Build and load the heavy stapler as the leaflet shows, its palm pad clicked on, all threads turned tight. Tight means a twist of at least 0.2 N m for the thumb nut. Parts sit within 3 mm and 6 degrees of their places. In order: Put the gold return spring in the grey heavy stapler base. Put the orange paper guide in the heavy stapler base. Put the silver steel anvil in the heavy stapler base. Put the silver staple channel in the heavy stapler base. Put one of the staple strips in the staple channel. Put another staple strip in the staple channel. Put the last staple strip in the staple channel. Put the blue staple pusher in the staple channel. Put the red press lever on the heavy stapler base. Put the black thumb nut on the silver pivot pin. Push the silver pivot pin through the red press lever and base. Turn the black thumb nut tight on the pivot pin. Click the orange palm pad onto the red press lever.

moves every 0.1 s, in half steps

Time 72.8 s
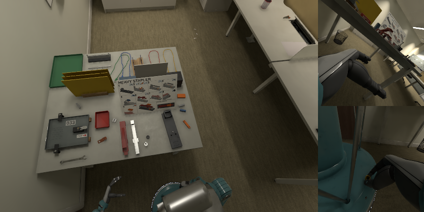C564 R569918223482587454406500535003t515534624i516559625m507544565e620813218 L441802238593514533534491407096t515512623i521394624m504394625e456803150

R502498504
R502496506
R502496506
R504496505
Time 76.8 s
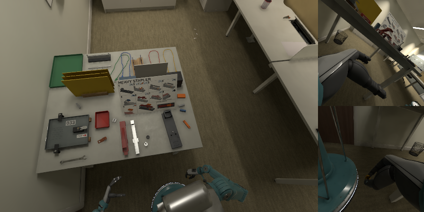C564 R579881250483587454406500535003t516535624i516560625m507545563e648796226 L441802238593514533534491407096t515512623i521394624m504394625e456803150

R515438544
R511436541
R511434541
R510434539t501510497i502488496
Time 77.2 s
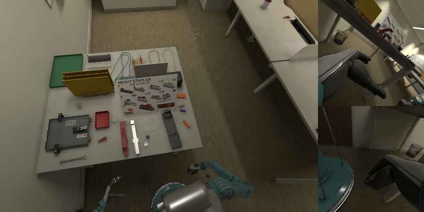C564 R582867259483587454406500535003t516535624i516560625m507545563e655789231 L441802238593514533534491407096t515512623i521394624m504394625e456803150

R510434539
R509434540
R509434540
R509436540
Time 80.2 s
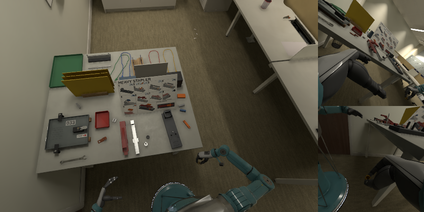C564 R586806276482587454406499535003t515534624i516560625m507545563e663750239 L441769237593515533535491407096t515512623i521394624m504394625e454773148

R500458500e498464496 L501458502e499460498
R500460500e498464496 L500460500e499458498
R500460500e498464496 L500458500e499458498
R500460500e498466496 L500460500e499460498
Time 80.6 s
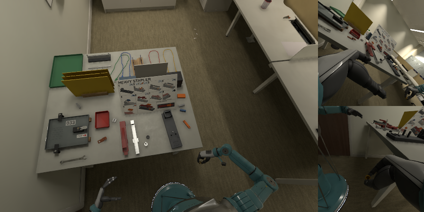C564 R586797276482587454406499535003t515534624i516560625m507545563e662742239 L441760237593515533534491407096t515512623i521394624m504394625e454764148

R500462500e498466496 L500462500e500462500
R500460500e498466496 L500460500e500460500
R500456500e498464496 L500458500e499458498
R500460500e497464497 L500460500e500458500
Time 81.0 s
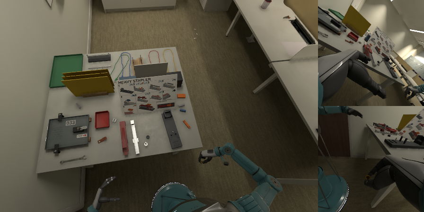C564 R586789276482587454406499535003t515534624i516560625m507545563e662735238 L441752237593515533534491407096t515512623i521394624m504394625e454756148

R500458500e497462497 L500458500e500458500
R500456500e498462496 L500456500e500458500
R500458500e497464497 L500458500e500458500
R500460500e497464497 L500460500e500458500
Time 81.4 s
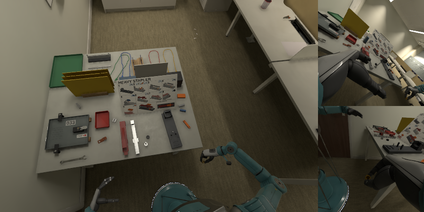C564 R586779276482587454406499535003t515534624i516560625m507545563e661727237 L441742237593515533534491407096t515512623i521394624m504394625e454747148

R500460500e497462499 L500460500e500458500
R500458500e497462499 L500458500e498458501
R500458500e497464499 L501460502e498458501
R500462500e497464497 L499464503e500460500
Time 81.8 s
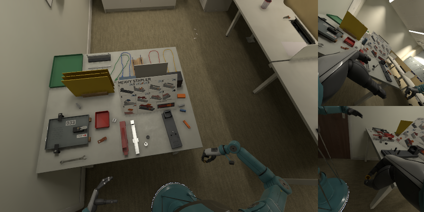C564 R586770276482587454406499535003t515534624i516560625m507545563e661719237 L441733237593515533534491407096t515512623i521394624m504394625e453738148

R500470500499500498500e495468498 L498470501e503460501
R500476500e493474499 L500476500e503466501
R500484500e495482498 L500486500e503478501
L500494500
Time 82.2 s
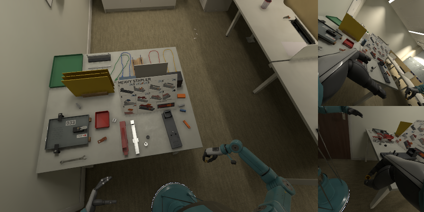C564 R586765276482587454406500535003t515534624i516560625m507545563e660713236 L441728238593515533535491407096t515512623i521394624m504394625e454731148

hold
hold
hold
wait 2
Li499500500m500504500
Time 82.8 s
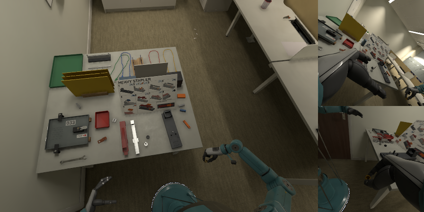C564 R586764276482587454406500535003t515534624i516560625m507545563e660713236 L441728238593515533535491407096t515512623i521394624m504394625e454731148

Li498500500m500524497
Li496500500m501551480
Li495500500m502555456
Lm502535456
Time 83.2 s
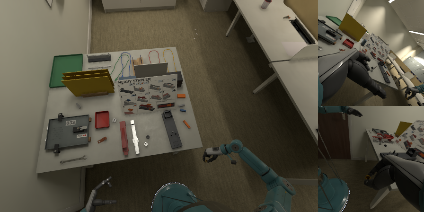C564 R586764276482587454406500535003t515534624i516560625m507545563e660713236 L441728238593515533535491407083t515512623i518395624m505433615e454731148

Lm501513473
hold
Lm500501495
Lt500499501i500503501
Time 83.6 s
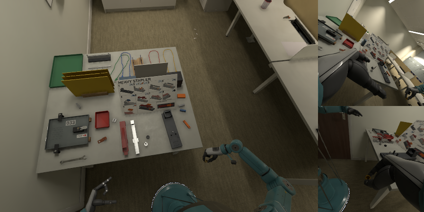C564 R586764276482587454406500535003t515534624i516560625m507545563e660713236 L441728238593515533535491407071t515512623i515396624m506457578e454731148

R488498498500496500500 L497500503499500503500t500493501i500508501
R472496497500490500500 L493502505498502510500t500488502i500513501
R447492493499480503500 L489506509497504519500t500487501
R423488492499472503500 L482510514497504528500t500490500
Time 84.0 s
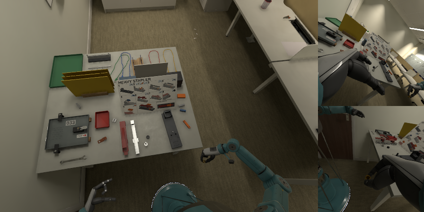C564 R580764275486587452404499528003t515534624i516560625m507545563e656716240 L440729239592522531534493406054t515502626i516410627m506457575e452729149

R406486490500466500500 L479512516495506533500t500495499i500506499
R399486489500464500500 L477512518494506535500t500496498i500510499
R399486487501464502500 L477512518494506537500t500491500i500511500
R396484486501464502500 L479514518494506537500t500489500i500505500
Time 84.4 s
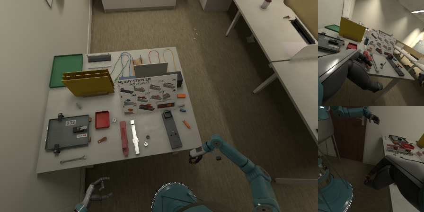C564 R559761273498586450400499502003t515534624i516560625m507545563e637723252 L435732242585546526531497405041t515494624i516419625m506457575e445725152

R396484486501462502500 L479514518494506537500t500494500
R396484486501462502500 L479514518496506537500t500492500i500510499m500500499
R398486485499464503500 L479512518496506537500t500502500i500501500
R398486485499464503500 L479514518494506537500t500497500i500501500
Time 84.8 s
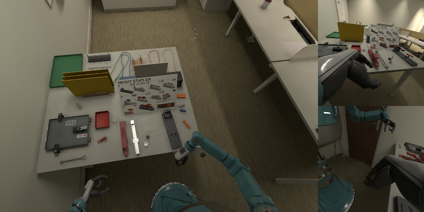C564 R540758270510586451403498477003t515534624i516560625m507545563e612724262 L431736245572566521527501404029t515485625i516425625m506457574e440721155

R402486486501466502500 L479514518494506537500t500498500
R408486488501468502500e388460529 L480514519495506535500m500500501
R428488490500474500500e414458522 L482514519494506537500
R452492495500482500500 L482514519494506537500
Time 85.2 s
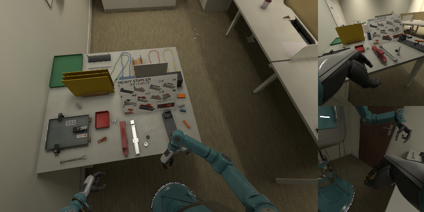C564 R519755267522586454412497452003t515534624i516560625m507545563e589716268 L425740250550586514521504402028t515483625i516424625m506457574e437718158

R477496497501492502500 L482514519496506537500
L482516519496506537500
L484516518494506537500
L484518518494506537500
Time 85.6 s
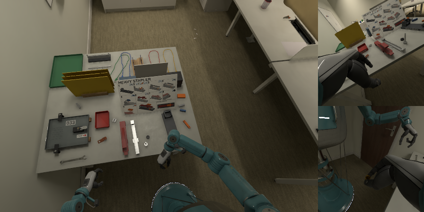C564 R516754267523586456414497449003t515534624i516560625m507545563e585715268 L420744253525597508515505401028t515483625i516424625m506457575e435716160

L481518517496506537500
L481518517494506535500
L482516519494506537500
L484518518494506537500
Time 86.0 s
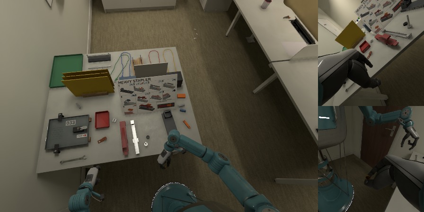C564 R516754267523587456414497449003t515534624i516560625m507545563e585715268 L415748257498600504509504400028t515483625i516424625m506457575e434715163

L484520518496506537500
L482520519496506537500
L483518516495506535500
L485518515495506533500
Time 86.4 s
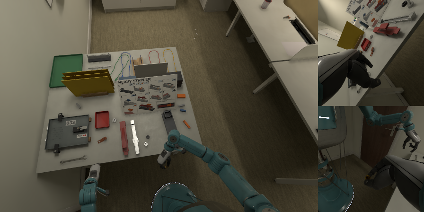C564 R516754267523587456414497449003t515534624i516560625m507545563e585715268 L410752261471596501504502400028t515483625i516424625m506457575e435717166

L488516512496506526500
L491510508499504518500
L495504504499502509500
L500502500499500503500
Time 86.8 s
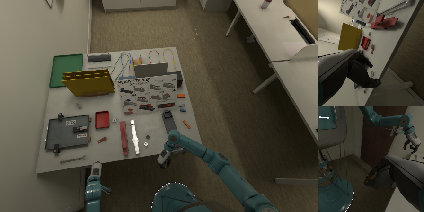C564 R516754267523587456414497449003t515534624i516560625m507545563e585715268 L407754263458591500500500400028t515483625i516424625m506457575e436718168

L500500500
hold
hold
B505499497
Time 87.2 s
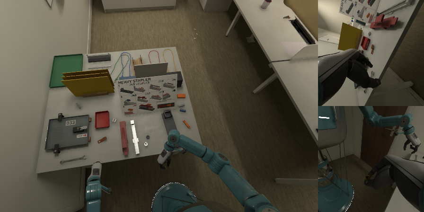C564 R516754267523587456414497449003t515534624i516560625m507545563e585715268 L407754263458591500500500400028t515483625i516424625m506457575e436718168

B516498490
B530496481
B542494473
B551492468
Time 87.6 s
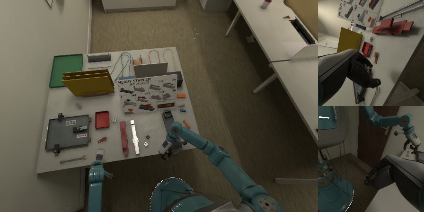C564 R518754284520587454411497455003t515534624i516560625m507545563e587715278 L410754287458591503494500400028t515483625i516424625m506457575e432718186

B557491465
B559491463
B557491464
B553492467
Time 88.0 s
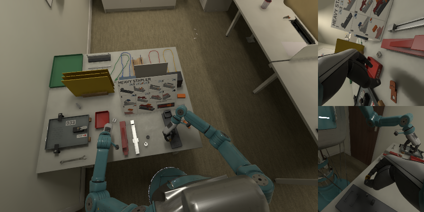C564 R524754310515586452407497464003t515534624i516560625m507545563e592715299 L416755323459591507484500401028t515483625i516424625m506457575e428718225

B546493471
B536494477
B523496485
B510499493
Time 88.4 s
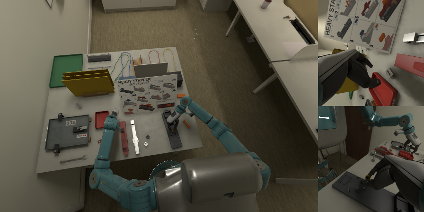C564 R530755329512586451404496471003t515534624i516560625m507545563e597715312 L424755351459591509477500403028t515483625i516424625m506457575e428718251

hold
hold
hold
hold
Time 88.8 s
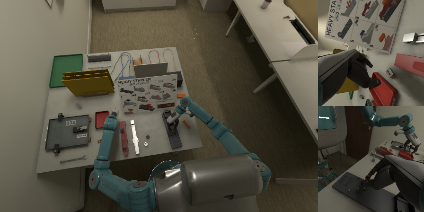C564 R530754328512587451404497471003t515534624i516560625m507545563e597715312 L423754350459591510477500403028t515483625i516424625m506457575e428718251

hold
hold
R502504499 L502510499
R504512500 L503520501
R504526500 L505530502500502500500
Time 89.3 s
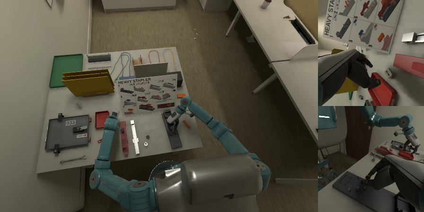C564 R530755328512587451404497471003t515534624i516560625m507545563e597715312 L424756350459591510477500403028t515483625i516424625m506457575e429718251

R504536498500502500500 L505534502
R504536498 L504530500
R504530498502500499500 L504524500
R500518500 L504514500
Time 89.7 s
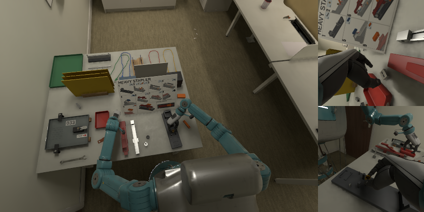C564 R531763328512587451404497471003t515534624i516560625m507545563e597717311 L425763350459591510476500403028t515483625i516424625m506457575e431720251

hold
R500500500
hold
hold
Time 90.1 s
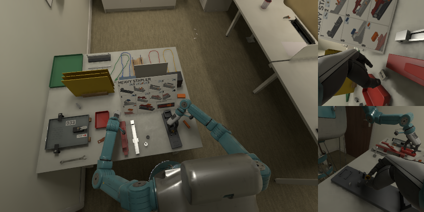C564 R531764328512587452404497471003t515534624i516560625m507545563e597717311 L425763350459591510476500403028t515483625i516424625m506457575e431721251

R502502499500502500500
R502506499
R502508499498502501500
R500508500
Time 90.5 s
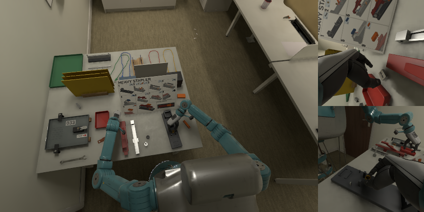C564 R532765328511586451404497473003t515534624i516560625m507545563e597718310 L425763350459591510476500403028t515483625i516424625m506457575e431721251

R500506500
R500506500
R500508500
R500508500
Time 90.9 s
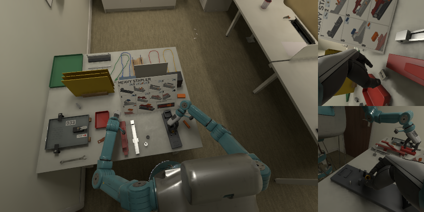C564 R532766328511586451404497473003t515534624i516560625m507545563e597718310 L425763350459591510476500403028t515483625i516424625m506457575e431721251

R500510500
R500510500
R500510500
R500508500
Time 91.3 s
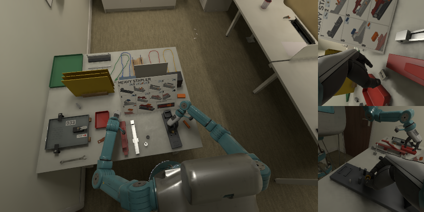C564 R532768328511586451404497473003t515534624i516560625m507545563e596718310 L425763350459591510476500403028t515483625i516424625m506457575e431721251

hold
hold
R500500500
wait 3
Rt499506499i501492498
Rt500501500i500499500
Rt500499500i500501500
Rt500499500i500502500
